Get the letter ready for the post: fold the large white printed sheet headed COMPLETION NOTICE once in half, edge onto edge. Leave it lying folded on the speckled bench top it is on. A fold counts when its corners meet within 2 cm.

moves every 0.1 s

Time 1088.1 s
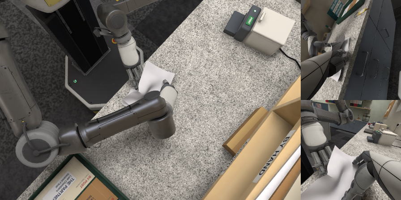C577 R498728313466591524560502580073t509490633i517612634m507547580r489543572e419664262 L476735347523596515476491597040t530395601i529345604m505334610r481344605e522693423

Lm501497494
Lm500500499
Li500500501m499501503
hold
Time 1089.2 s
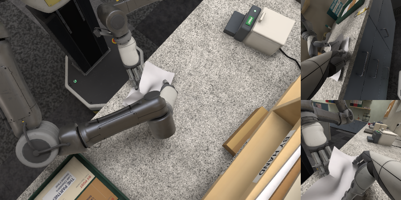C577 R498728313466591524560502580073t509490633i517612634m507547580r489543572e419663262 L476735347523596516476490596040t530395601i529345604m505334609r481344605e522693423

hold
Lm500501502
Li501500499
hold
Li501499498
Li501499498
Li501499498
Li501499498m500500499
Li501499497
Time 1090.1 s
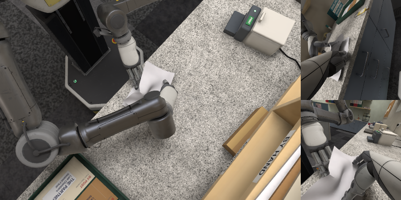C577 R498728313466591524560502580073t509490633i517612634m507547580r489543572e419664262 L476734347523596515476491597039t530395601i529346606m505335611r481344605e522693423

Li501499496
Li501498496
Li501497494
Li500499499m500500501
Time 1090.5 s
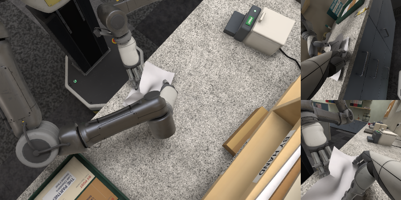C577 R498728313466591524560502580073t509490633i517612634m507547580r489543572e419664262 L476735347523596516476490596040t530395601i530343601m505334609r481344605e522693423

Li499502503
hold
hold
Lm500502502
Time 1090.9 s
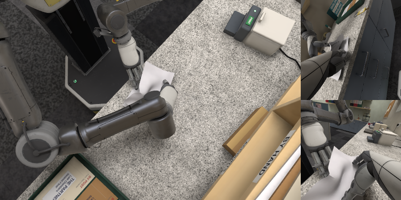C577 R498728313466591524560502580073t509490633i517612634m507547580r489543572e419663262 L476735347523596516476490596040t530395601i529345604m504334609r481344605e522693423

hold
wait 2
Li500500501m501502502
hold
hold
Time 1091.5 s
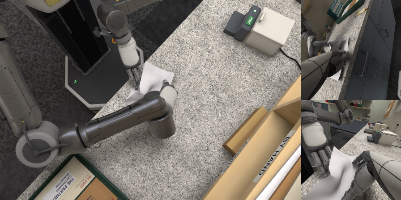C577 R498728313466591524560502580073t509490633i517612634m507547580r489543572e419663262 L476734347523596515476490597040t530395601i529345604m504334610r481344605e522693423

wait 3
Lm501501502
hold
Li500501501
Lm501502502
